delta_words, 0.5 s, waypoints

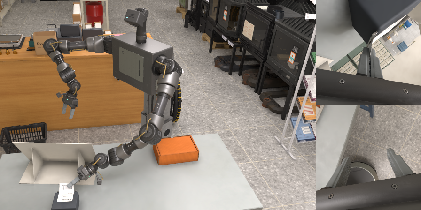R -549 1159 1739, -24 94 -25, -72 0 69, 72. L -417 1249 1199, -76 39 -52, 5 -76 -65, 0. Base. Camera 2162, 2 52 85, 100 -4 0

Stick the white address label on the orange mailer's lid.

R near 1 L right 1 up 9 near 3 tipaway 0 close 1 B500500500
